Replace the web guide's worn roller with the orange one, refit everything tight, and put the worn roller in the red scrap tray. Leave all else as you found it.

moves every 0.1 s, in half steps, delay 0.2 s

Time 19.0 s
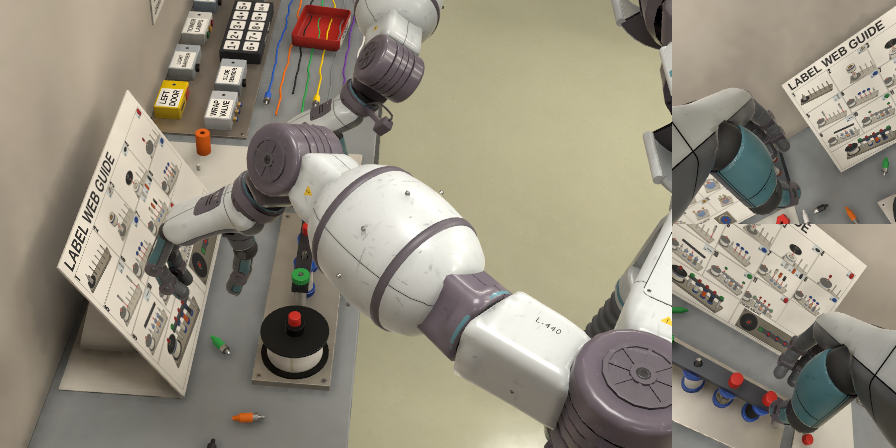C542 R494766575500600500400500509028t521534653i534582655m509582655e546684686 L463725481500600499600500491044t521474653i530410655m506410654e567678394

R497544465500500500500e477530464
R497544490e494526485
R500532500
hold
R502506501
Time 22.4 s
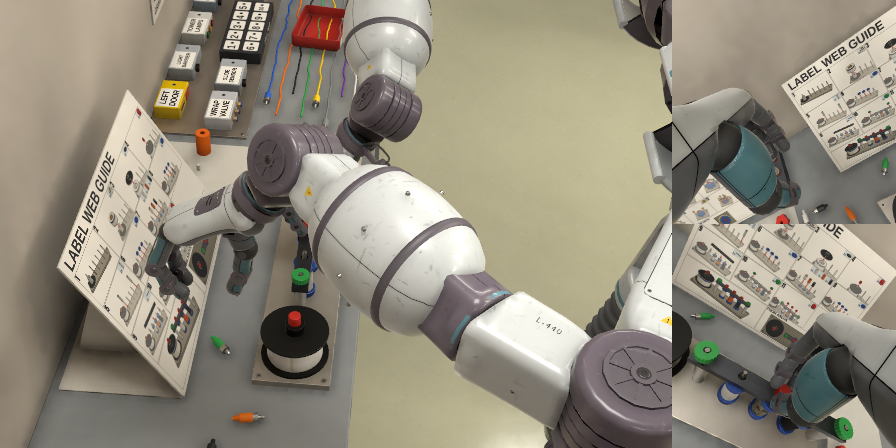C542 R493774562500600500400500509007t521541653i533566654m509571655e536690672 L463725481500600499600500491044t521474653i530410655m506410654e568678394

R501458511t500512496i499497498m499491496
R504460544t500510497i499497499m499492496e528468542
R509478579t499509498i499498500e551472571
R512494604e572480590
R514500611t499508498m500494497e583486591
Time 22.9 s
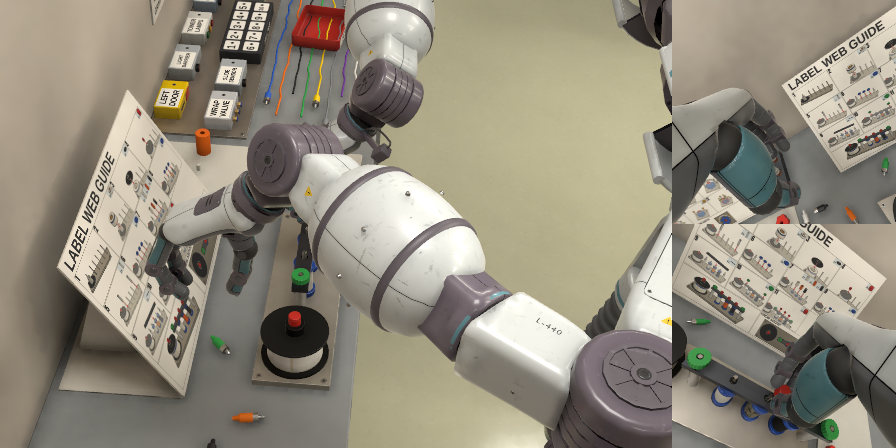C542 R493767566500600500400500509008t522540653i534567654m509570655e538686676 L463725481500600500600500491044t521474653i530410655m506410654e568678394

R511498611i500498499e590486589
R513500610t499509497e594488585
R513502610t499510497m499493497e596490579
R511500608t499511497m499492497e601488572
R510504607e601490562
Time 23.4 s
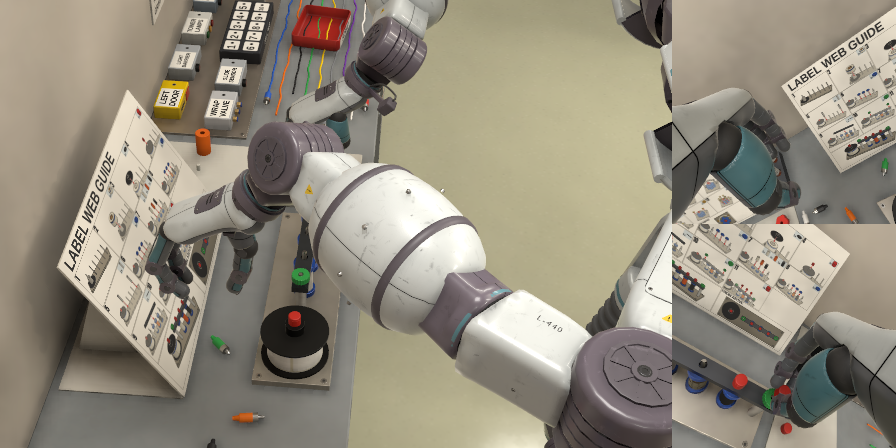C542 R497766594500600500400500509008t521540653i534567654m509570655e559682698 L464725482500600500600500491044t521474653i530410655m506410654e568678394

R510520600e593498553
R509546581e568512536
R504564557e542520521
R500578528e513526506
R498584512t499508498e495530496
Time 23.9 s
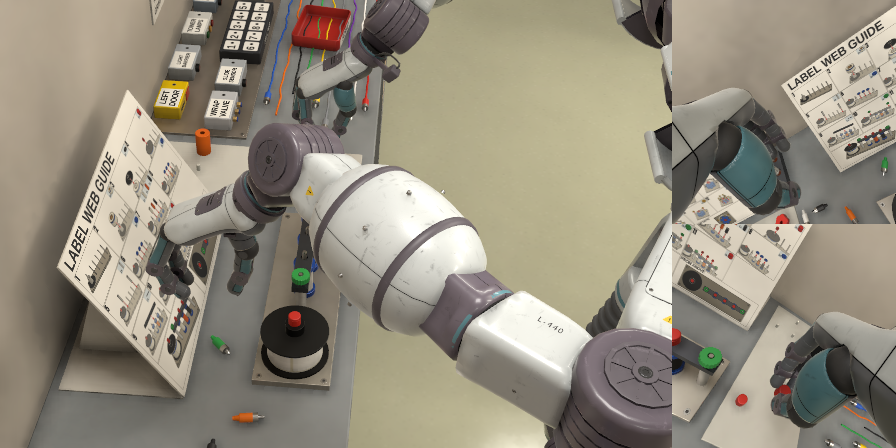C542 R500771620500600500400500509008t521540653i534567654m509571655e583682713 L464725482500600499600500491044t521474653i530410655m506410654e568678394

R500586503t499509497m500492496e485538490
R499576502t499510497e487534490
R501558498e489526491
R500536500499500502500
R503520500
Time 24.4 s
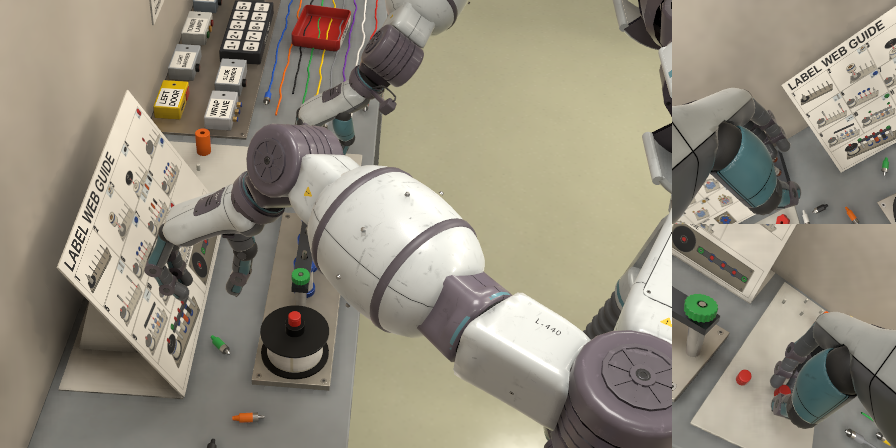C542 R500791624501600501400501509008t521540653i534567654m509570655e582690712 L463725481500600499600500491044t521474653i530410655m506410654e567678394

Rt499507498i499499499m499494497
Rt501507498i499498499m499495498
Rt501508498i499497499
Rt501507498i499498499m500496498
Rt500502500i500499500m500499500
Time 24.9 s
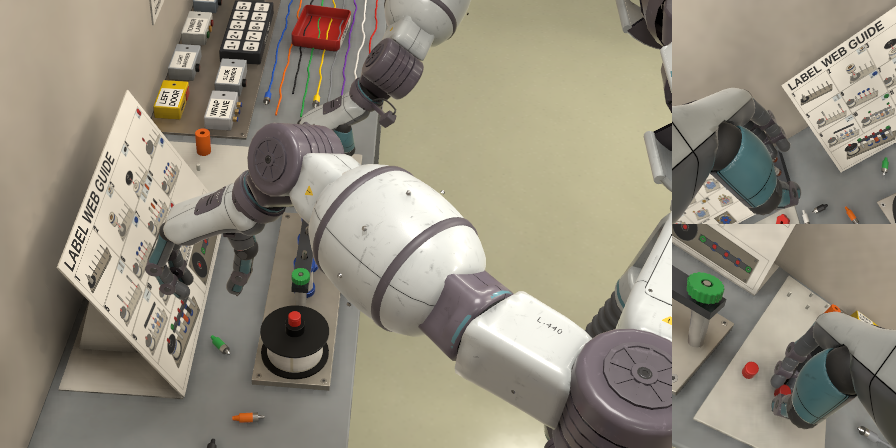C542 R500796624500600500400500509009t521540653i534567654m509570655e581692711 L464725481500600500600500491044t521474653i530410655m506410654e568678394

Rt500499500i500501500m501500500
Rm500501500
Rt500499500i500501500m500501500
Rt500499500i500501500m500502500
Rt500496500i500504500m500504500
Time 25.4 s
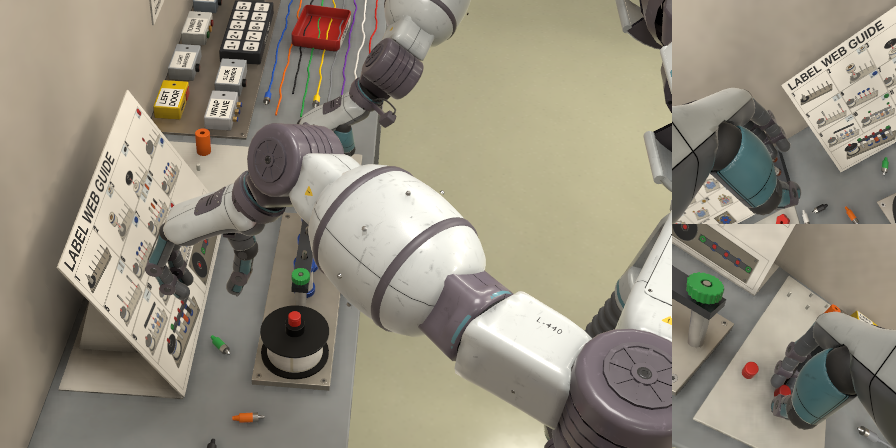C542 R500796624500600500400500509010t521539653i534568654m509571655e581692711 L463725481500600499600500491044t521474653i530410655m506410654e568678394

Rt500492500i500511500m500510500
Rt500489501i501516500m500513500
Rt500489501i500516500m500512500
Rt501491501i500509500m500508500
Ri499500500m501500500
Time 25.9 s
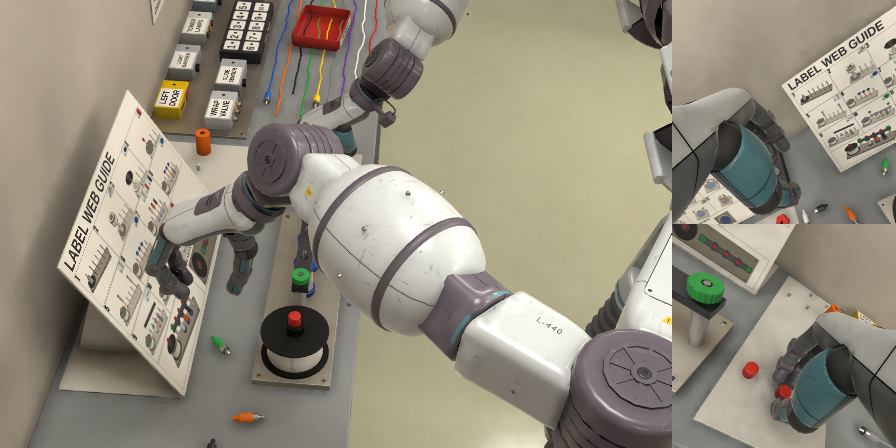C542 R500796623500600500400500509025t521534653i534578654m509580654e581692711 L463725481500600500600500491044t521474653i530410655m506410654e568678394

Rt500502500m500496500
Rt500504500
Rt500503500i500501500m499500500
Rt501507499i500499500m500499499
Rt501510498i500497500m500497499
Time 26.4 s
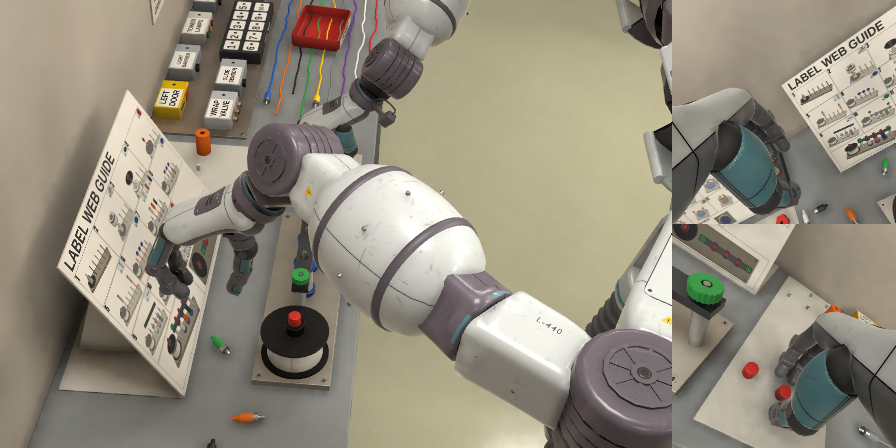C542 R500796623500600500400500509033t521530653i533584654m509584654e581692711 L463725481500600499600500491044t521474653i530410655m506410654e568678394

Rt501511498i500496499m500496499
Rt501508498i500496499
Rt500505499m500497499
R500496500i500497500m500498500
R500476500t499491502i500502501m500503501
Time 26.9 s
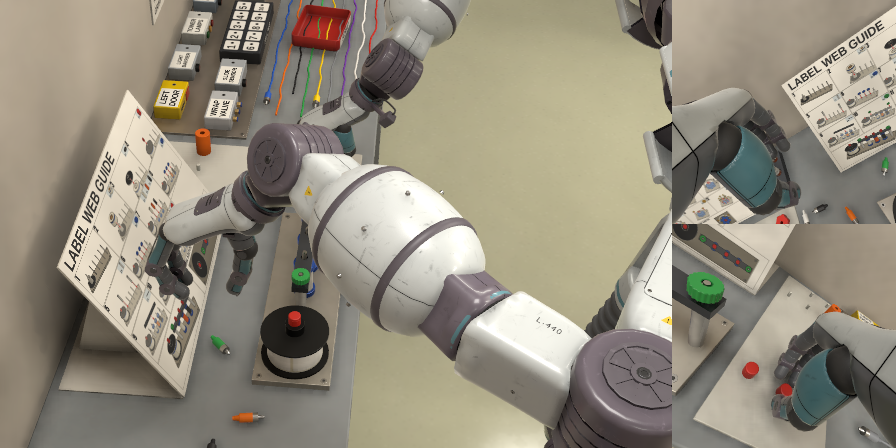C542 R500796624500600500400500509019t522541651i533581653m509580653e581692711 L463725481500600499600500491044t521474653i530410655m506410654e568678394

R500454500
R500432497m500503501
R502422491t500497501e507464508
R498416480e496462502
R498420468e484468495
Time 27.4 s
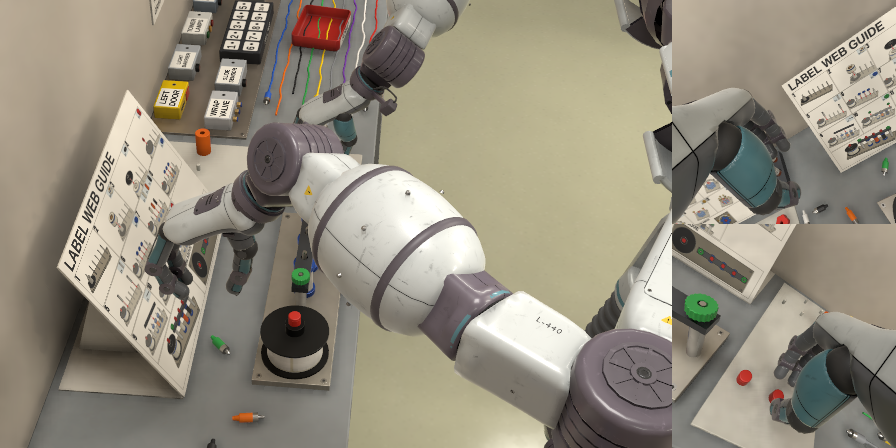C542 R500788623500600500400500509027t521534653i533582654m509582654e583689712 L463725482500600500600500491044t521474653i530410655m506410654e568678394

R495432448e462476483
R492446430e441484471
R488464412e420492457
R487478400e408498442
R489492394e403506433
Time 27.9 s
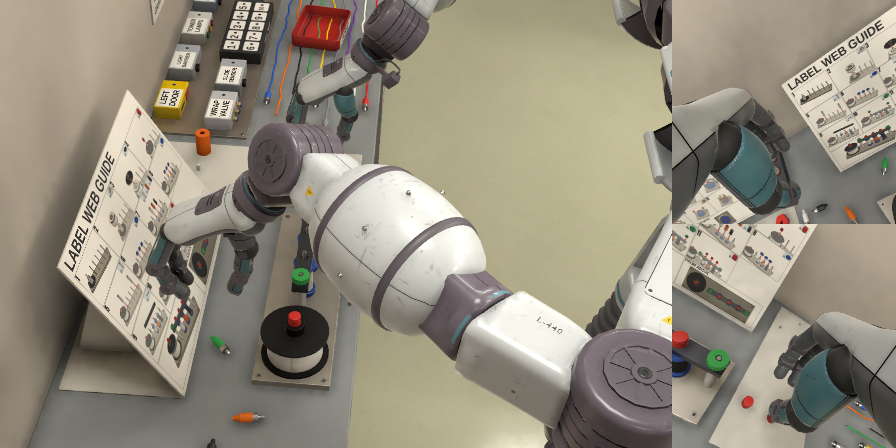C542 R499769613500600500400500509029t521533653i533582654m509582654e577682710 L464725482500600499600500491044t521474653i530410655m506410654e568678394

R489496394e404510424
R489502394e407512421
R489506402e417514421
R492524433
R496542466
